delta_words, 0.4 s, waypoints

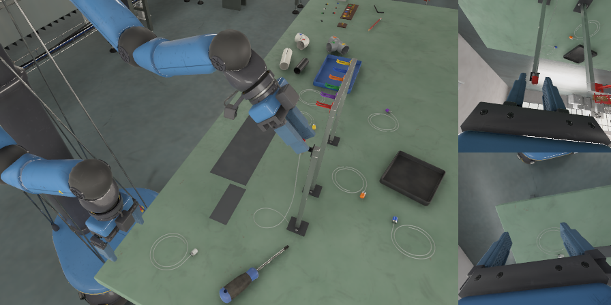R -272 677 361, 0 100 0, 42 0 91, 94. L 134 447 445, 63 71 -31, 44 0 90, 34. Camera 766, -2 73 68, 100 3 0

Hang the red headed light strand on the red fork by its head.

R right 0 L right 0 close 34
